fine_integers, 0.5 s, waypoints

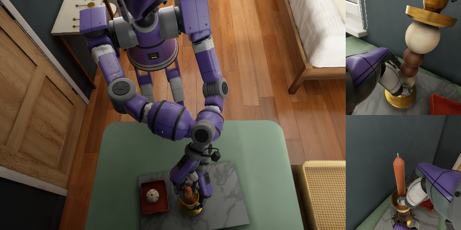R 689 21 1040, 57 10 -82, 17 -99 0, 12, tips 13 28 124, 15 67 126, 6 45 63, -10 43 56. L 691 25 863, 34 -63 -70, -88 -47 -1, 29, tips 16 -16 124, 16 -76 125, 6 -45 63, -10 -43 55. Base. Camera 813 16 1828, -48 1 -88, 19 98 -9
68906,2137,103957,-29372,-2461,-9301,1229,1286,2849,12417,1474,6681,12564,625,4475,6268,-998,4258,5591,69072,2543,86345,22155,-13298,9342,2908,1570,-1623,12434,1649,-7593,12531,626,-4467,6309,-992,-4298,5548,0,0,0

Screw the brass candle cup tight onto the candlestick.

69021,1865,103768,-26792,-9032,-8434,1831,1261,2315,12436,1554,7089,12575,624,4424,6406,-998,4213,5713,68979,2552,85671,22223,-13306,9205,1364,1438,-4221,11833,1840,-5014,11877,628,-4469,6300,-987,-4216,5624,5,6,-1
